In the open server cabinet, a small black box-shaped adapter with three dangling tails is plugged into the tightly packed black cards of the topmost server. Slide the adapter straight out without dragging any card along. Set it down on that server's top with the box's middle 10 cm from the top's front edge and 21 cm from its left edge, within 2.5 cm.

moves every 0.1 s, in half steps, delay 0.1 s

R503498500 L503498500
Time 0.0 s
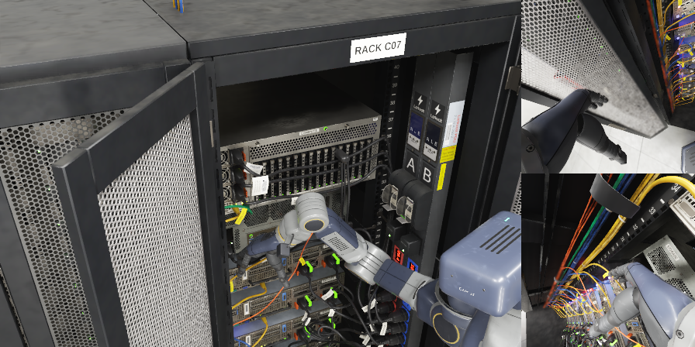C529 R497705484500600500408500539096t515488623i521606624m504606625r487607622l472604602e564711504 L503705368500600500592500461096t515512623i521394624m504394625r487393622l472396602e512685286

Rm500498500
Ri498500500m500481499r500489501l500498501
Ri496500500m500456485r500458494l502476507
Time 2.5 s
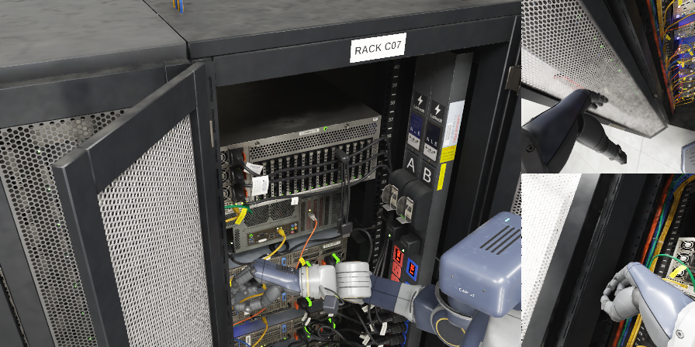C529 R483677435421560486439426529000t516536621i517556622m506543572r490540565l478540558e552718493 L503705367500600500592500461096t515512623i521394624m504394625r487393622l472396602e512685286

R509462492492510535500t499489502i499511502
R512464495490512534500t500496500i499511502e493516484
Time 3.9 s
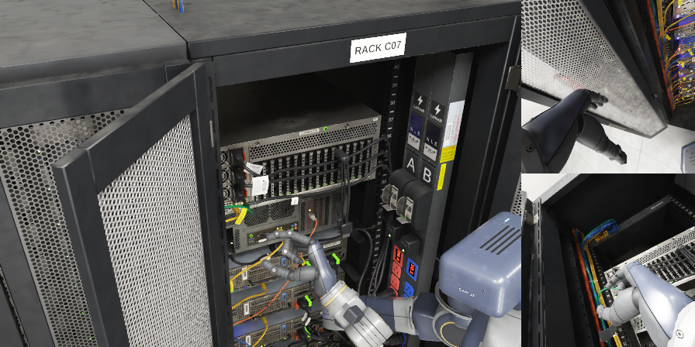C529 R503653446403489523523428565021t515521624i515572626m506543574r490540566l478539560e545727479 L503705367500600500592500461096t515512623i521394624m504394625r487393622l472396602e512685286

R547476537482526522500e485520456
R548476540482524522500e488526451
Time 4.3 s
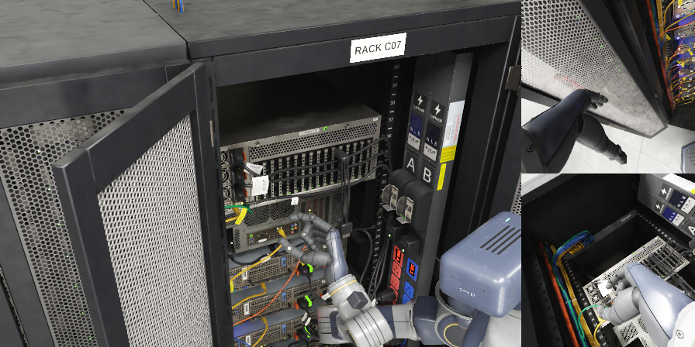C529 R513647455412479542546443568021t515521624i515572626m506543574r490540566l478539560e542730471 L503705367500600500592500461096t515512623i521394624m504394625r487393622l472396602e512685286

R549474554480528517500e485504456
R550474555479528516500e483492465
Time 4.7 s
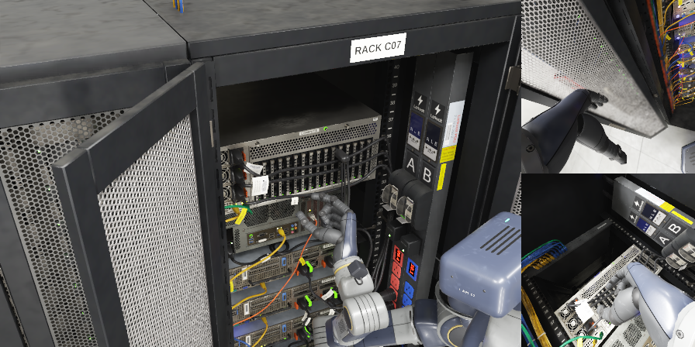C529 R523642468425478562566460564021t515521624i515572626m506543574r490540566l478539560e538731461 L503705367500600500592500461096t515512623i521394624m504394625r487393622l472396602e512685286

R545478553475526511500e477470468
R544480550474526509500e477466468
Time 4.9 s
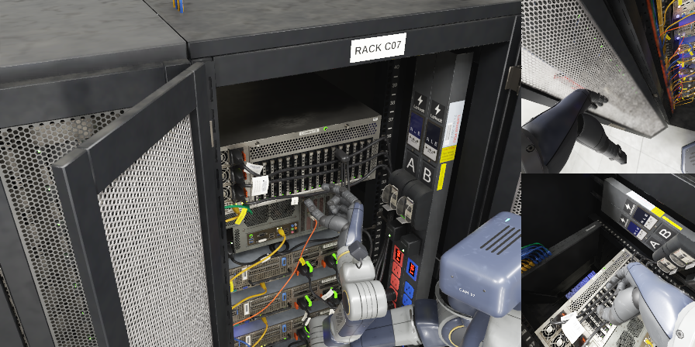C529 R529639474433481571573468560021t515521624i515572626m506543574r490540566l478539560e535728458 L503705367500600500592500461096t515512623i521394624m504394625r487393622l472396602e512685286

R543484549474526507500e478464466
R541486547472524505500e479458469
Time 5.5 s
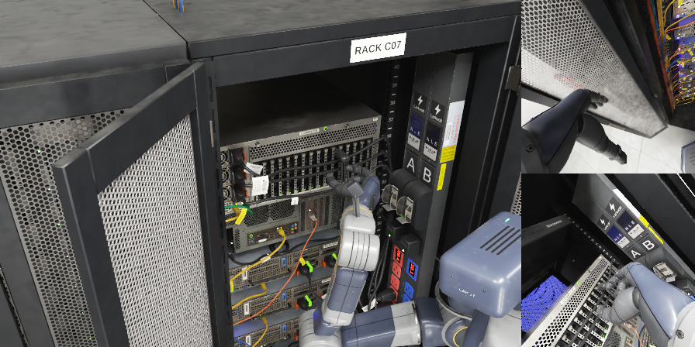C529 R542636490455504589589490545021t515521624i515572626m506543574r490540566l478539560e528714447 L503705367500600500592500461096t515512623i521394624m504394625r487393622l472396602e512685286

R535496539472516503500e491450489
R530498533477512502500e494458482
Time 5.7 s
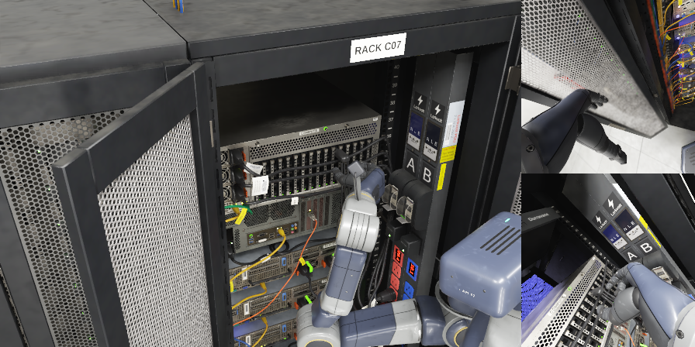C529 R546636495461514591591496540021t515521624i515572626m506543574r490540566l478539560e527708444 L503705367500600500592500461096t515512623i521394624m504394625r487393622l472396602e512685286

R520498522484508500500e497472479
hold
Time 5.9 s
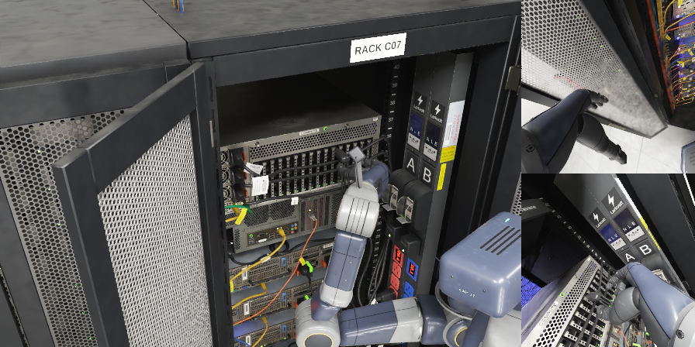C529 R548636498464521591593499537021t515521624i515572626m506543574r490540566l478539560e526703443 L503705367500600500592500461096t515512623i521394624m504394625r487393622l472396602e512685286

hold
hold
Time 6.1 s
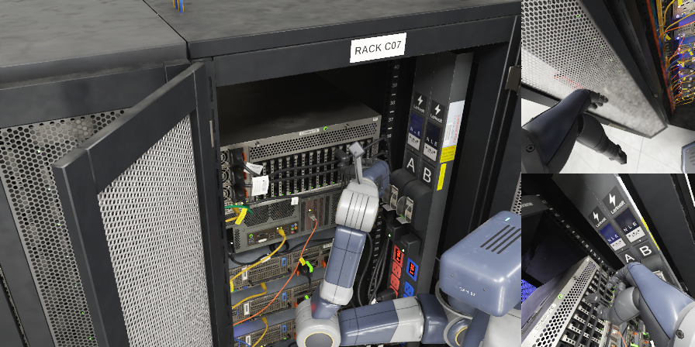C529 R549636498465523591593500536021t515521624i515572626m506543574r490540566l478539560e526701441 L503705367500600500592500461096t515512623i521394624m504394625r487393622l472396602e512685286

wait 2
R506500502
R507500504
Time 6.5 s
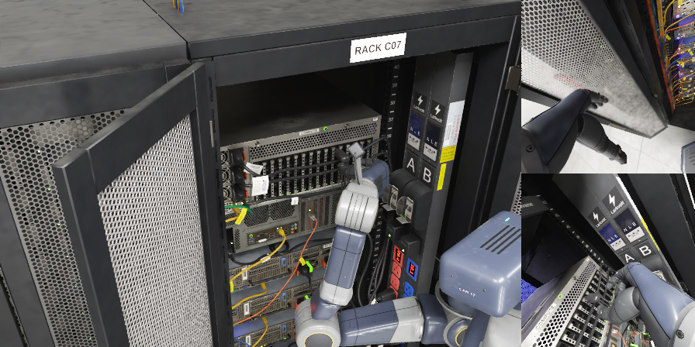C529 R549636498465522591593500536021t515521624i515572626m506543574r490540566l478539560e526701441 L503705367500600500592500461096t515512623i521394624m504394625r487393622l472396602e512685286

R507500504
hold
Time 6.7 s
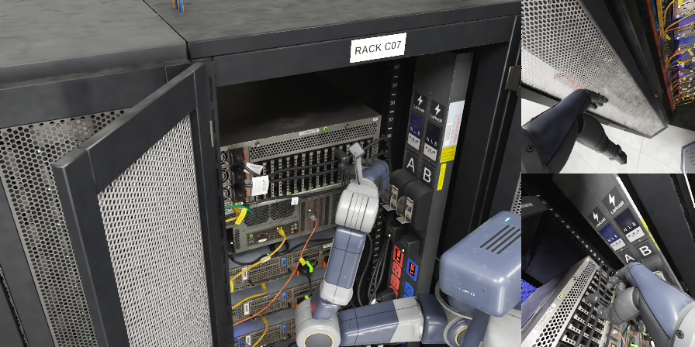C529 R549636498465522591593500536021t515521624i515572626m506543574r490540566l478539560e526702441 L503705367500600500592500461096t515512623i521394624m504394625r487393622l472396602e512685286

R506500502
hold
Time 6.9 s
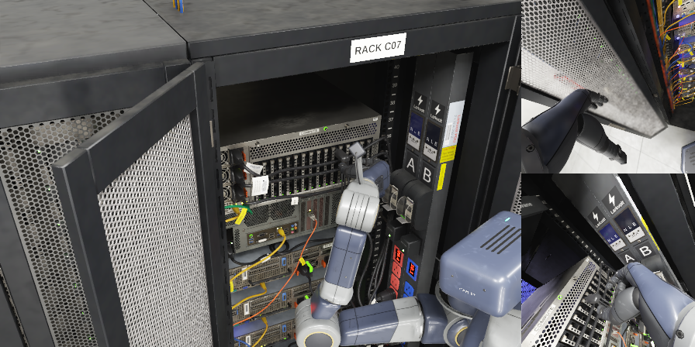C529 R549636499465522591593500536021t515521624i515572626m506543574r490540566l478539560e526701441 L503705367500600500592500461096t515512623i521394624m504394625r487393622l472396602e512685286

R505500504499500502500
R502502517494500501500
R497506534491498498500
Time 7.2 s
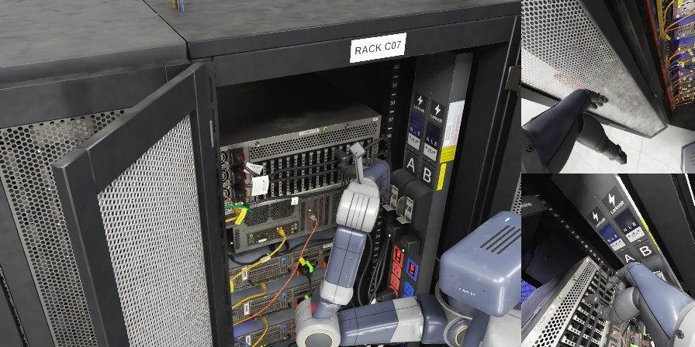C529 R549636499465523591593500536021t515521624i515572626m506543574r490540566l478539560e526701442 L503705367500600500592500461096t515512623i521394624m504394625r487393622l472396602e512685286

R493508543490498497500
R491508545490498497500
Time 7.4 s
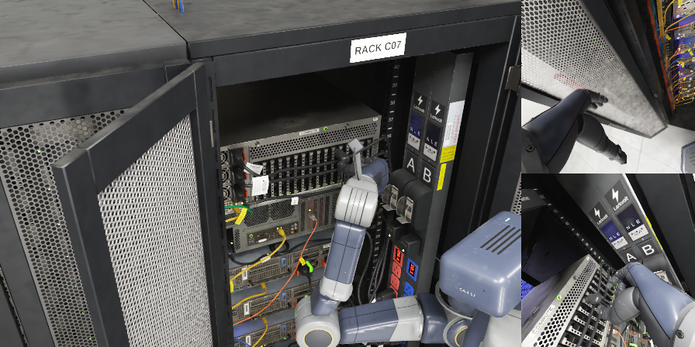C529 R549637502465526590593501537021t515521624i515572626m506543574r490540566l478539560e526700443 L503705367500600500592500461096t515512623i521394624m504394625r487393622l472396602e512685286

R494504539491500498500
R495500527494500498500
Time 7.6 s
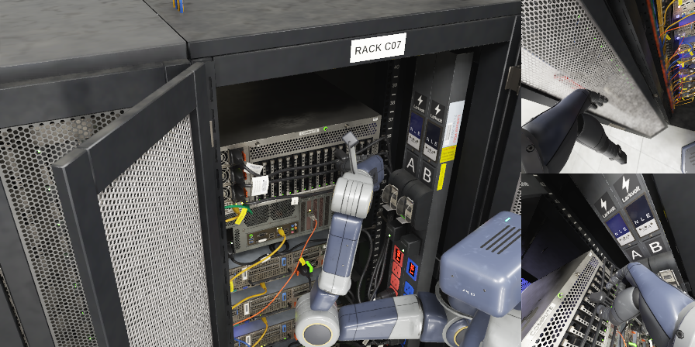C529 R547638507464530589593501537021t515521624i515572626m506543574r490540566l478539560e526699444 L503705367500600500592500461096t515512623i521394624m504394625r487393622l472396602e512685286

R500500513
R502500504
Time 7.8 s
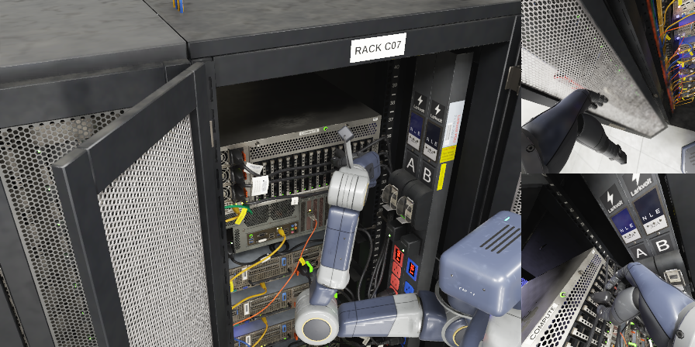C529 R546638510465532588593501537021t515521624i515572626m506543574r490540566l478539560e526698446 L503705367500600500592500461096t515512623i521394624m504394625r487393622l472396602e512685286

R504498501500500500500
Rt500502500i500496500
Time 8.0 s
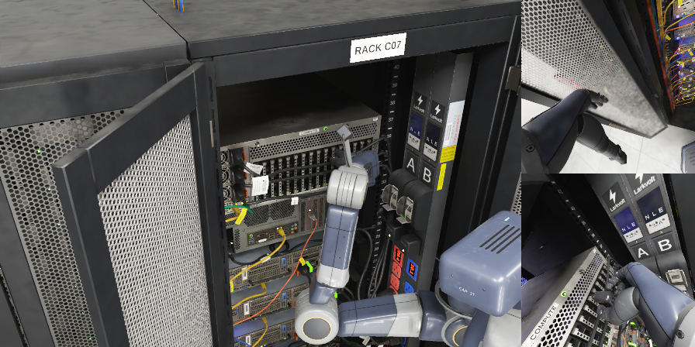C529 R546638510465533588593501537021t515521624i515572626m506543574r490540566l478539560e526698446 L503705367500600500592500461096t515512623i521394624m504394625r487393622l472396602e512685286

R504500501t500505500i500494500
Ri500494500
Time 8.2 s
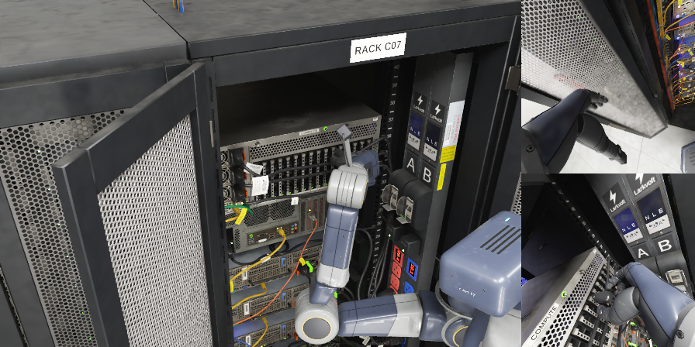C529 R546638510465533588593501537021t515522624i515572626m506543574r490540566l478539560e526698446 L503705367500600500592500461096t515512623i521394624m504394625r487393622l472396602e512685286

Rt500504500i500494500
Rt500504500i500494500
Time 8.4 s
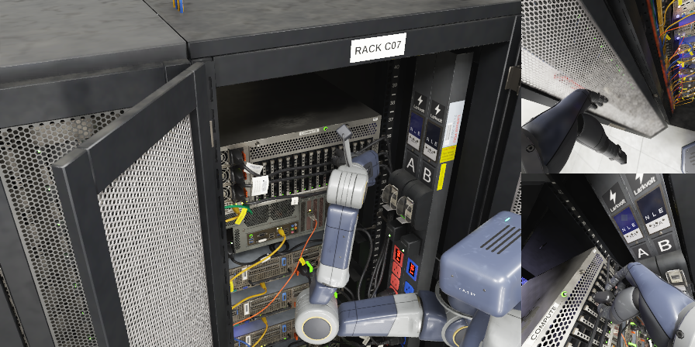C529 R546638510465533588593501537015t515525624i515568626m506543574r490540566l478539560e526698446 L503705367500600500592500461096t515512623i521394624m504394625r487393622l472396602e512685286

Rt500504500i501494500
Rt500504500i501493500
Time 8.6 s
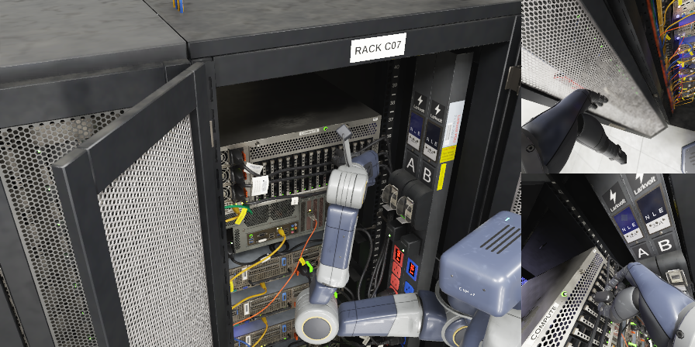C529 R546638511465533588593501537012t515527624i515564626m506543574r490540566l478539560e526698446 L503705367500600500592500461096t515512623i521394624m504394625r487393622l472396602e512685286

Rt500503499i501494498
Rt502521493i504478491m500500498r500501498l501501498
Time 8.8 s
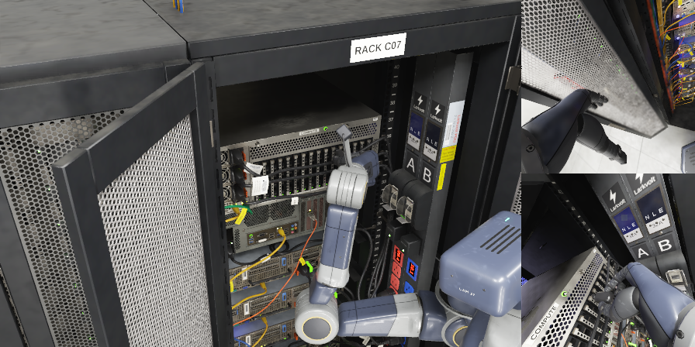C529 R546638510465533588593501537010t515528625i515562626m506543574r490540566l478539560e526698446 L503705367500600500592500461096t515512623i521394624m504394625r487393622l472396602e512685286

Rt504536484i507464481m500500497r500500497
Rt506543478i509459475l501500497
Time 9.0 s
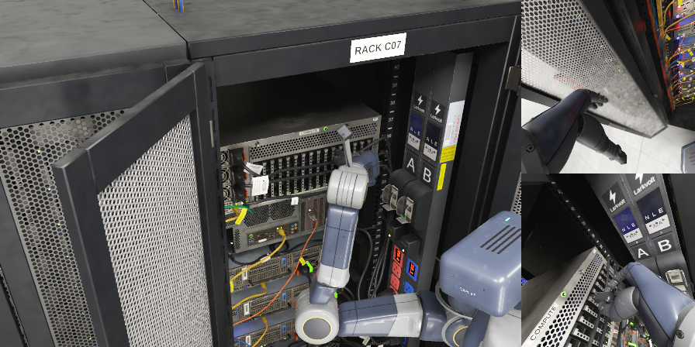C529 R546638511465533588593501537008t515529624i516561626m506543574r490540566l478539559e526698446 L503705367500600500592500461096t515512623i521394624m504394625r487393622l472396602e512685286

Ri508460475m500500497r500500497l501500497
Rt506542478i509459475m500500497r500500497
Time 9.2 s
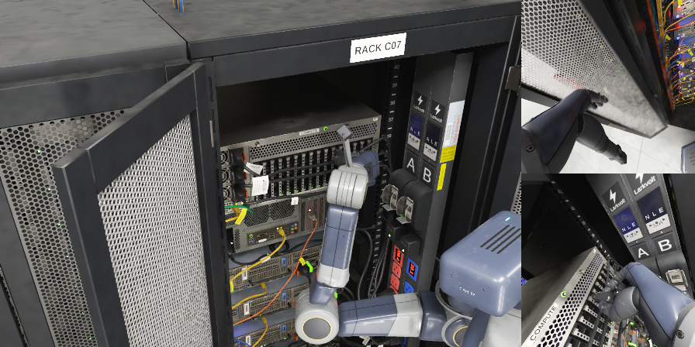C529 R546638511465533588593501537007t515530624i516560625m506543572r490540564l479540558e526698446 L503705367500600500592500461096t515512623i521394624m504394625r487393622l472396602e512685286

Ri509458474m500500497r500500497l500500498
Rm500500497r500500497l500500498
